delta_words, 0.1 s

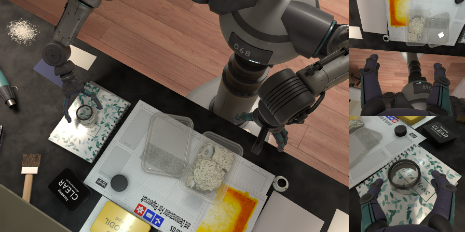R -244 906 339, 32 63 -71, -91 0 -41, 76, tips 0 -44 96, 8 43 97, -8 44 96. L 160 647 202, 0 100 0, -86 0 51, 83, tips 0 50 96, 8 -49 97, -8 -49 97. Camera 1718, 0 94 34, 100 0 0

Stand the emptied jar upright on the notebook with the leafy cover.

R left 12 up 21 away 26 open 1t500500500i500500500m500500500
